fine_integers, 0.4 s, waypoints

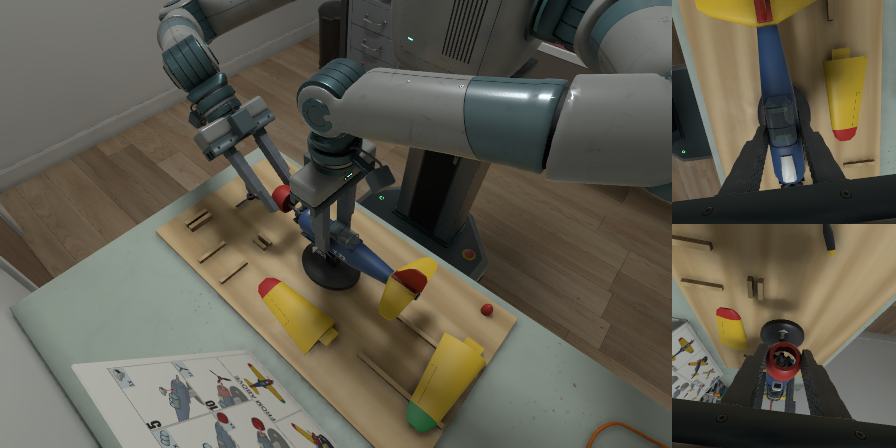R 546 -26 909, -2 71 -70, -100 -3 0, 44. L 545 95 909, 0 0 -100, 100 1 0, 42. Base. Camera 833 349 1427, -47 -40 -79, -67 74 2
54621,-2638,90938,-17795,17370,7522,4406,54478,9537,90865,-22061,-22334,-34,4153,0,0,0

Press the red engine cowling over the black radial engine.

54652,164,89786,-17786,17338,7531,3407,54470,9555,90880,-22087,-22337,-92,2735,5,0,-2
